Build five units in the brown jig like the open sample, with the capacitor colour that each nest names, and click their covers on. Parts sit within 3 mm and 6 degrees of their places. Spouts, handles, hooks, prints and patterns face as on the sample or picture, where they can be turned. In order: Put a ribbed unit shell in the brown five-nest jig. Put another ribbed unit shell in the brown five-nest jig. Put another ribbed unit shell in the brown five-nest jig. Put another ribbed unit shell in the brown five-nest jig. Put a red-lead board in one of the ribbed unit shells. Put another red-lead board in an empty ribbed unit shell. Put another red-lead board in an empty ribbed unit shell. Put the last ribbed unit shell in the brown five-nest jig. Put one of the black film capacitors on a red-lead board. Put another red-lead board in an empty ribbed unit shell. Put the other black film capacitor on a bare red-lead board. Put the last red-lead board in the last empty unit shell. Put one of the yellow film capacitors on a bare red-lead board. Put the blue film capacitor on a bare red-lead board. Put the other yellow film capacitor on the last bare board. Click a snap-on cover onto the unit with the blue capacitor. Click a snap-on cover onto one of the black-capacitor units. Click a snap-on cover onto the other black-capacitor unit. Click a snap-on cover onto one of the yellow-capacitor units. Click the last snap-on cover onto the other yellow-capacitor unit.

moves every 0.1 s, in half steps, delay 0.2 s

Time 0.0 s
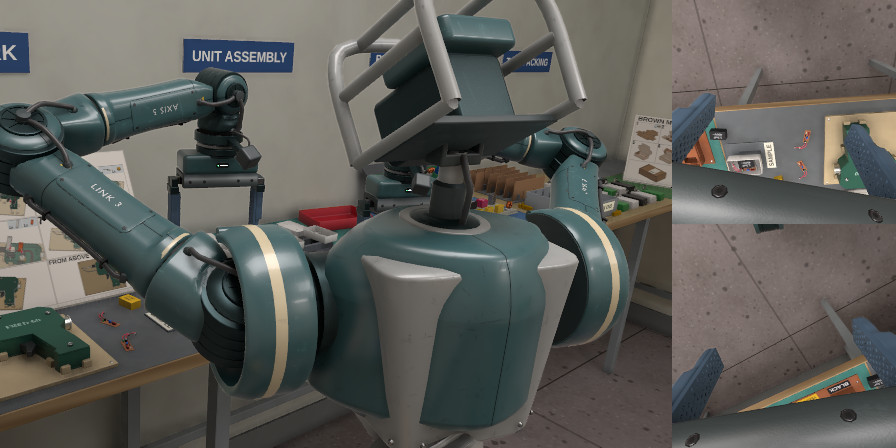C519 R531602516500600500410500457110e603559534 L461596497500600499410500457110e415554440

hold
R500494500 L500494500
R500482500e500482500 L500482500e500482500
R500466500e500464500 L500464500e500464500
R500452500e500454500 L500452500e500454500
R500446500e498452499 L500446500e502454501
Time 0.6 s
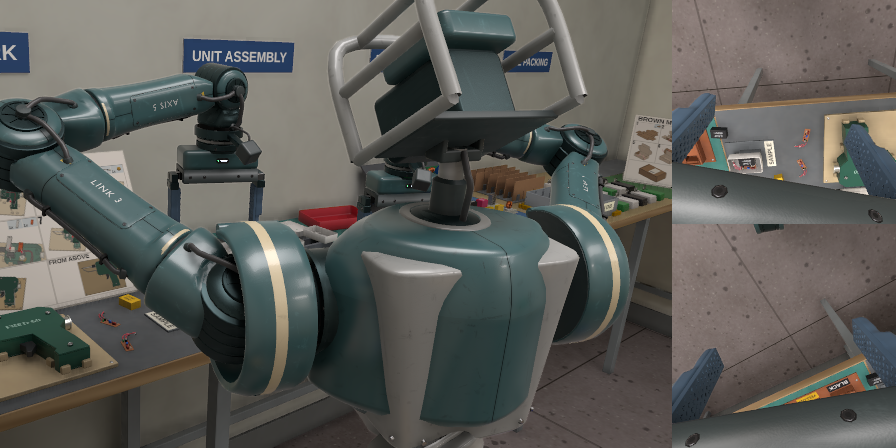C519 R531600516500600500410500457110e603558534 L461593497500600499410500457110e415552440

R500450500e498454499 L500450500e502454501
R500456500e500456500 L500458500e500456500
R500462500e500458500 L500462500e500458500
R500470500e502462501 L500468500e498462499
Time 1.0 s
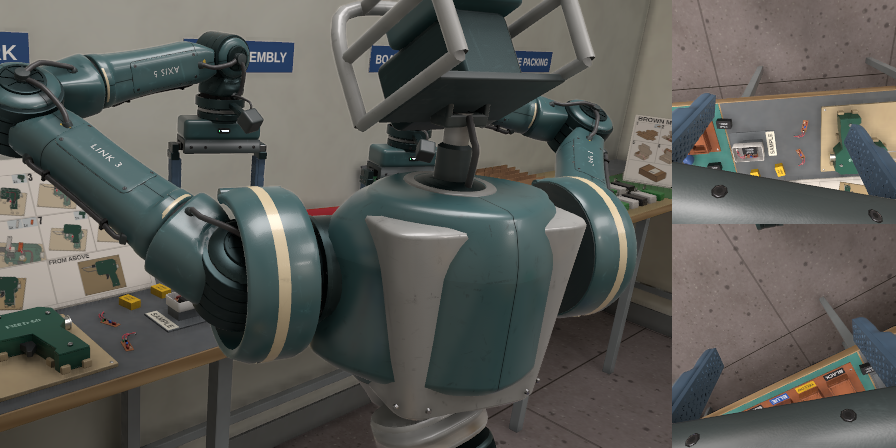C519 R531588516500600500410500457110e603546534 L461581497500600499410500457110e415540440

R500484500e501476503 L500482500e498474499
hold
R500500500
hold
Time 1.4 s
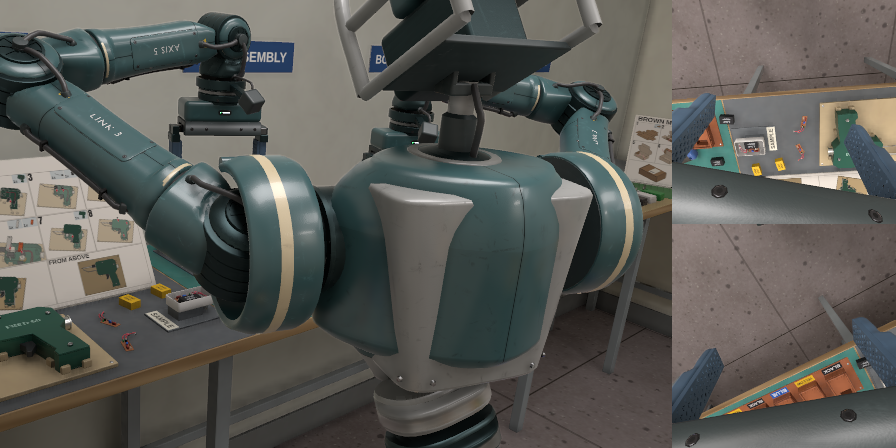C519 R531584516500600500410500457110e603541534 L461577497500600499410499457110e415535440

hold
hold
B501499501
L500500500 B505496502
B509491505
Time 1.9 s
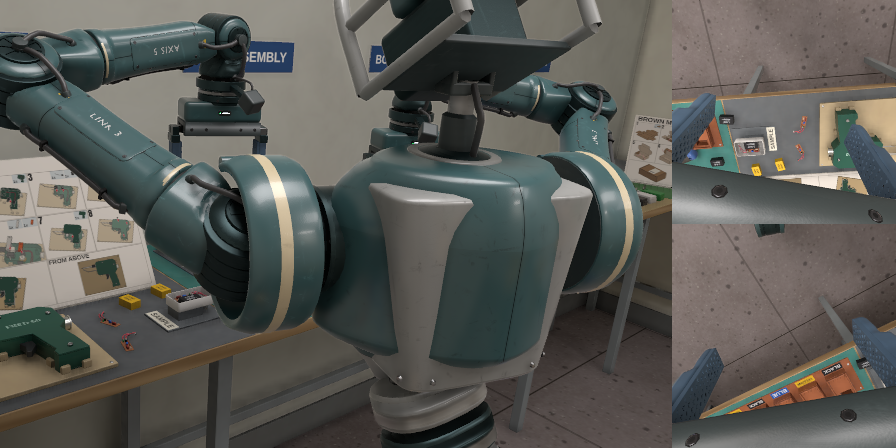C519 R531584516500600500410500457110e603541535 L461577497500600499410500457110e415535440

B513487507
B517483509
B521480510
B525477512
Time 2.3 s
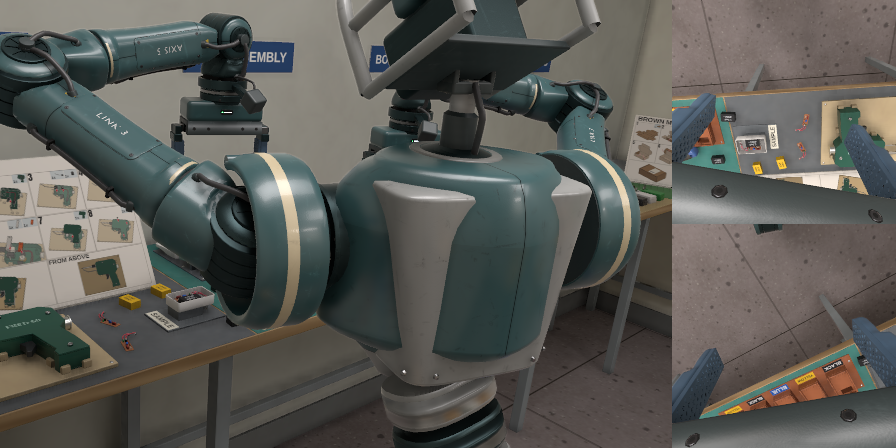C519 R532584520500600500410500456110e603541539 L461577500500600499410500456110e416535442

B528474514
B531471516
B533469518
B535467519
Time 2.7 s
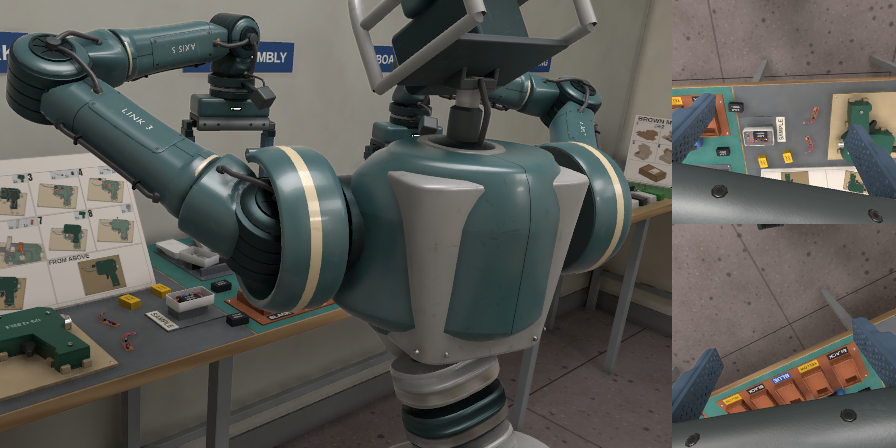C519 R533584535500600500412500452110e603541560 L463577513500600499412500452110e421535454

B538465520
B540463520
B541462521
B541461521
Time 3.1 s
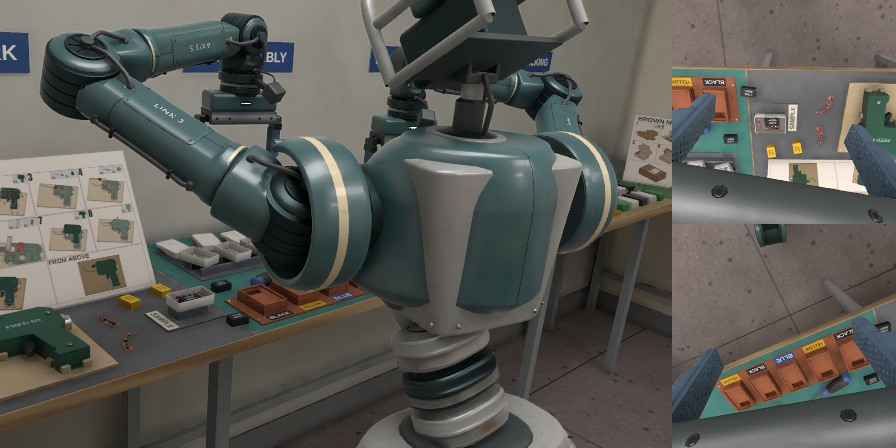C519 R533584552500600500415500448110e602541578 L464577526500600499415500448110e425535464

B541461521
B542461521
B542462522
B541463521
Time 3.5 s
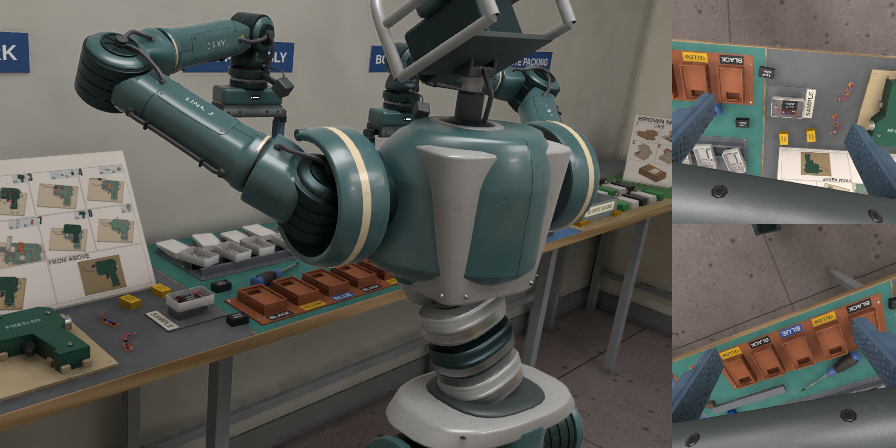C519 R532584574500600500418500443110e600541604 L465577544500600499418500443110e430535480

B538464520
B537465519
B535467518
B532469517
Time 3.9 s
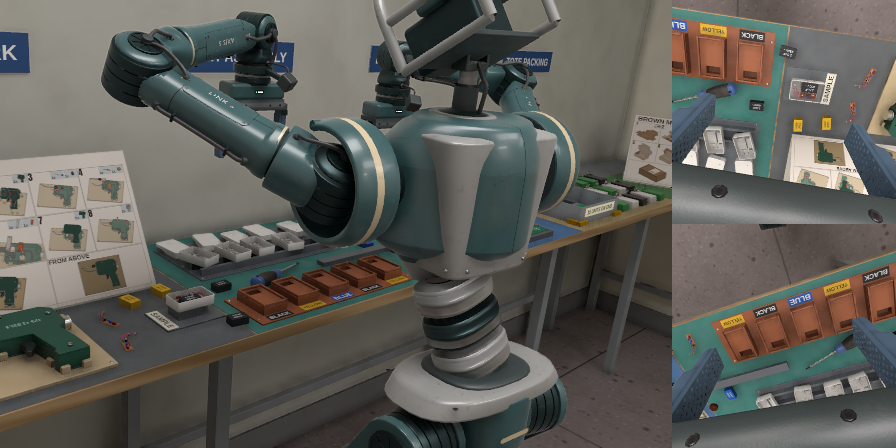C519 R529584596500600500422500438110e595541630 L465577562500600499422500438110e433535496

B529472515
B526475514
B523479512
B520482510
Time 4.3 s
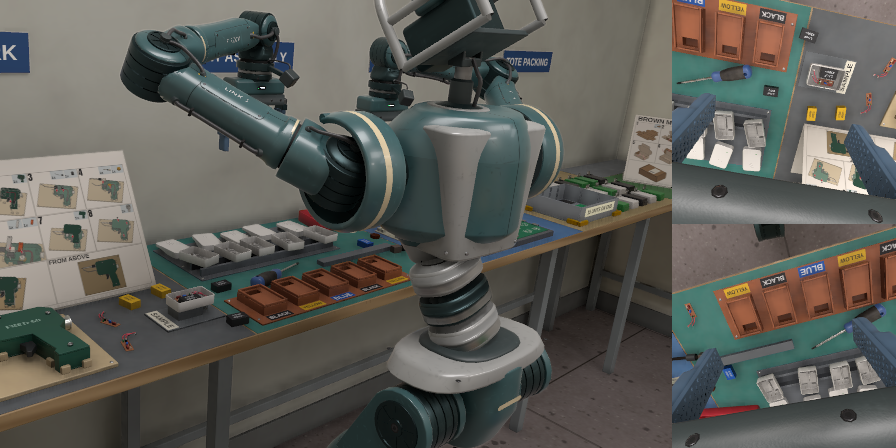C519 R527584616500600500425500434110e590541655 L464577578500600499425499433110e436535511

B516485508
B512488506
B508492504
hold
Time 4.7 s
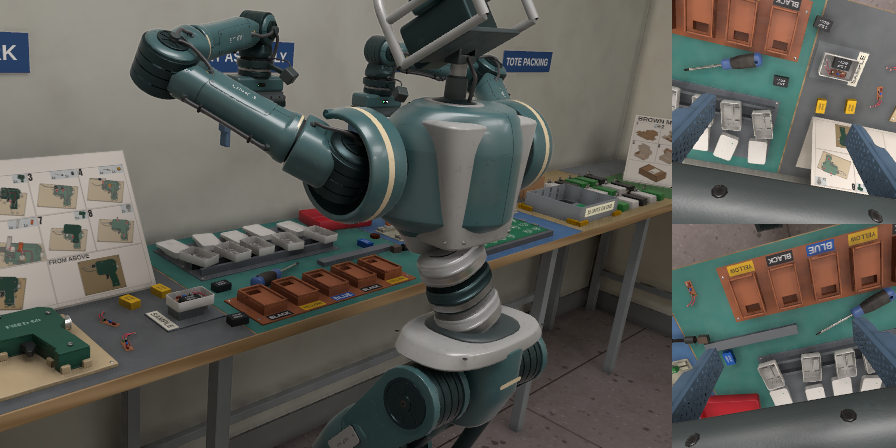C519 R524584625500600500427500431110e587541666 L463577586500600499427499431110e437535518

hold
hold
hold
hold
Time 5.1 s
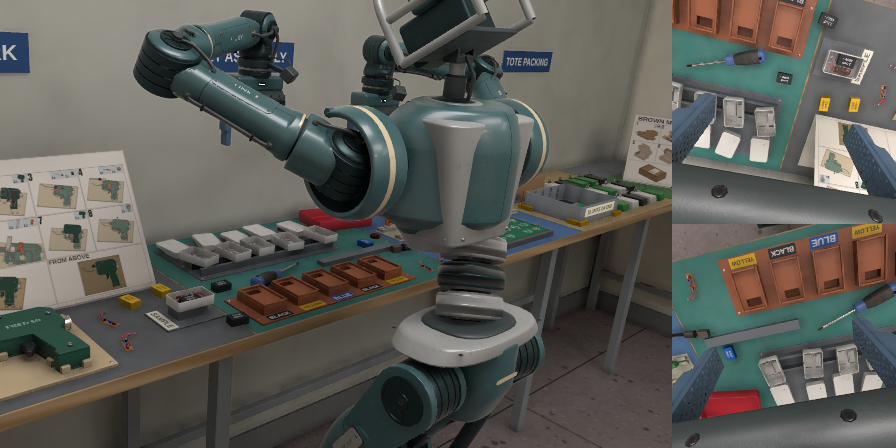C519 R524584627500600500427500431110e587541667 L463577587500600499428500431110e437535519

hold
hold
L493516508500496500460
L485534517500494500460
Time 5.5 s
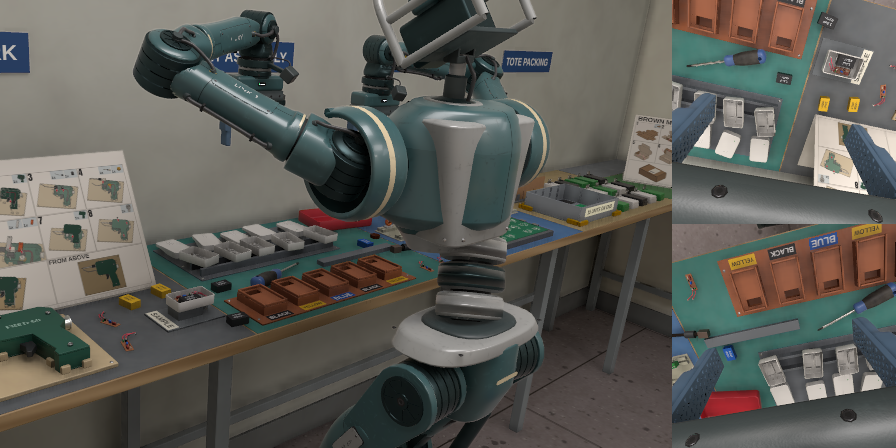C519 R524584627500600500427500431110e587541667 L463577587500600499428500431110e437535519

L479552525500492500460
L474564531500492500461
L469574538500492500500
L465580540500492500500e492530529
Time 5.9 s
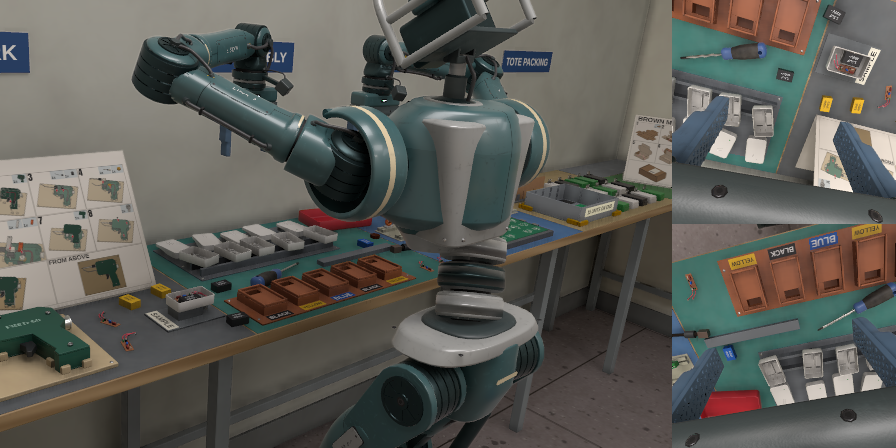C519 R524584627500600500427500431110e587541667 L459585591500600499431499428085e436537521

L464582541501492502500e495528529
L464582541501492502500
L464584541500492500500
L464584541500492500500
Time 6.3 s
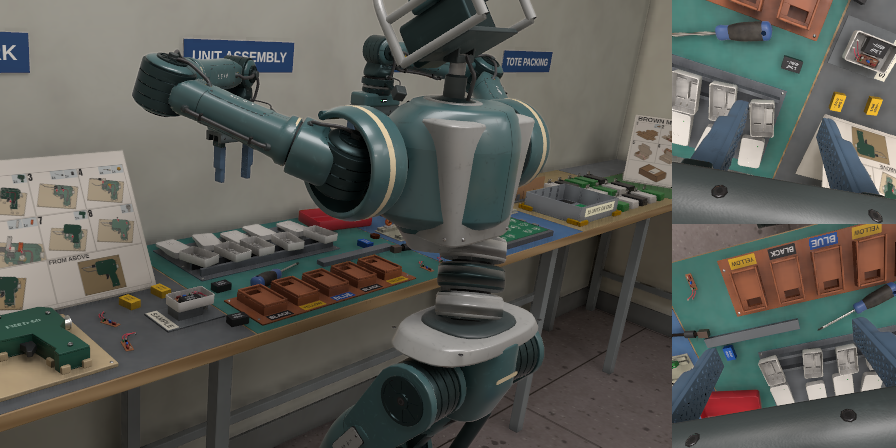C519 R524584627500600500427500431110e587541667 L451604601500600499436499423059e434546528

L465584540501490502500
L465582540501490502500
L465582540503492500500
L464580541503492500500
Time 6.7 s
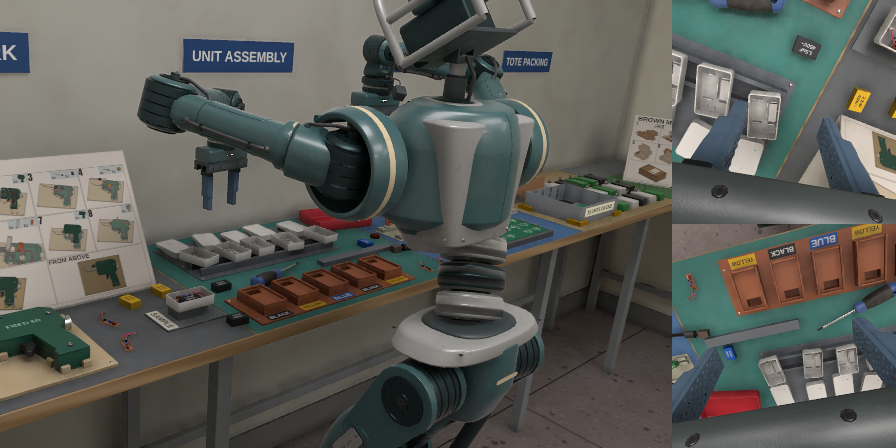C519 R524584627500600500427500431110e587541667 L445620608500600498440499420059e434552535

L467576539500492500500e512538541
L472570535500492500500e515534544
L477556529501492502500
L483542521501492502500
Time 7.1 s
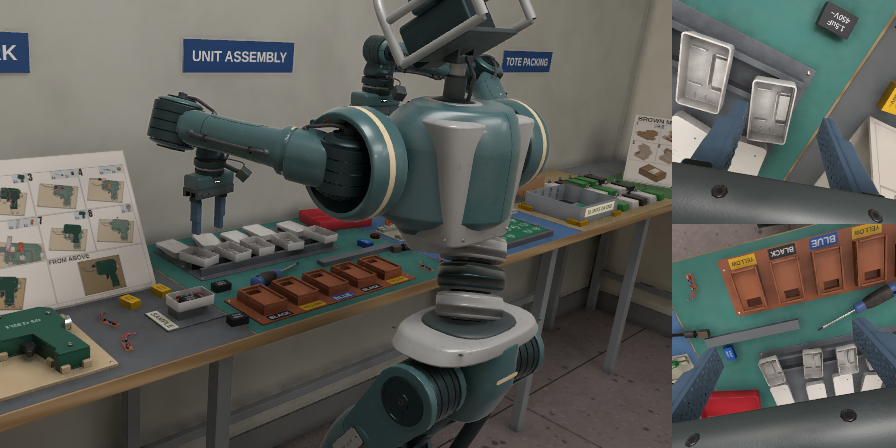C519 R524584627500600500427500431110e587541667 L438637616501600499445499416059e436562543

L491522512
hold
hold
L500498500
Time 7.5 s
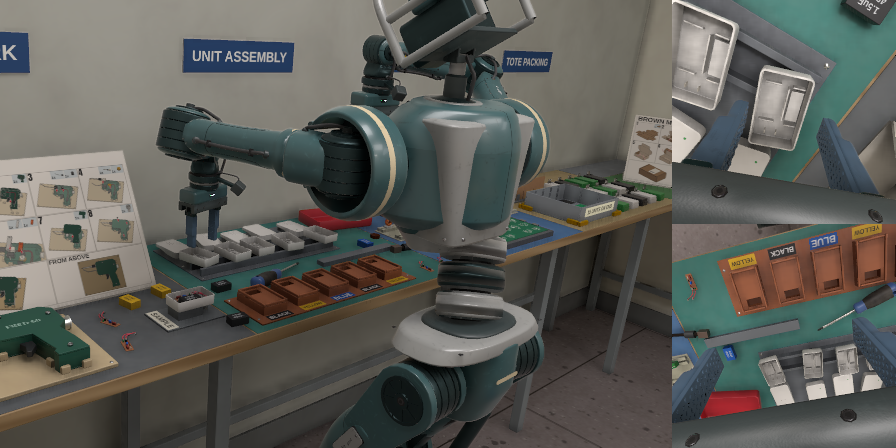C519 R524584627500600500428500431110e587541667 L435644620500600499449499414059e438567549

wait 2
L494514505
L490530510
L492538509
L495534504
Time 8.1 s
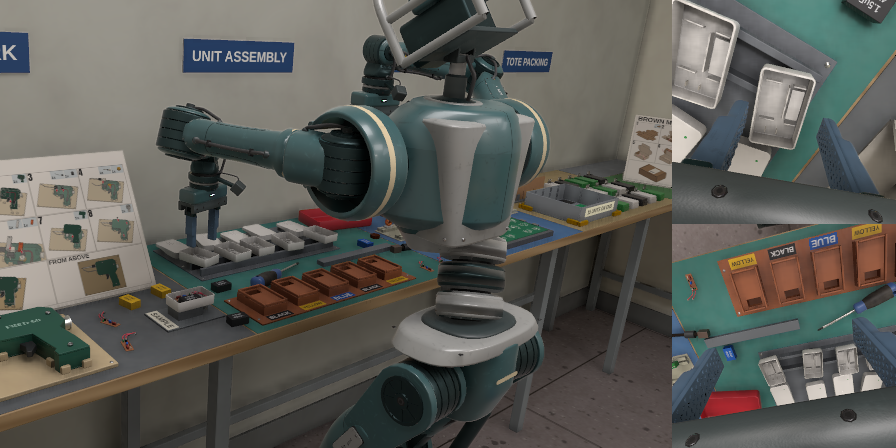C519 R524584627500600500427500431110e587541667 L434646621500600499449499414059e439569550

L498526501
L500518500
L500510500
hold
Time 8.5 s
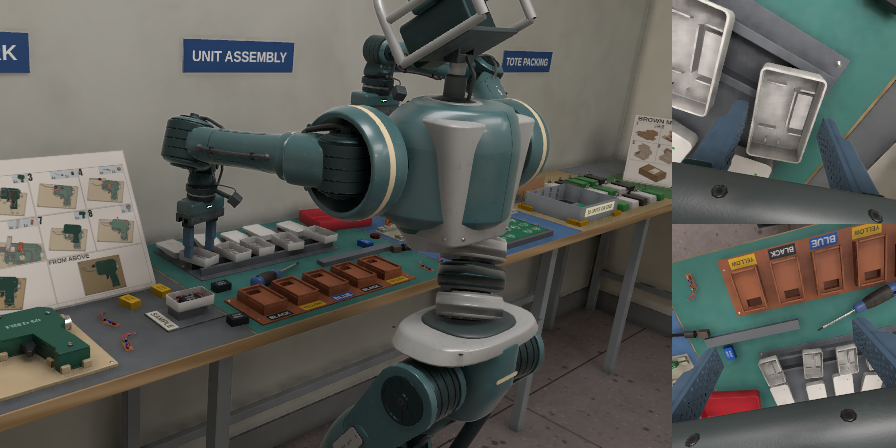C519 R524584627500600500427500431110e587541667 L433652622500600499449499414059e440572552

hold
L500500500
L500500500500500500486
hold
hold
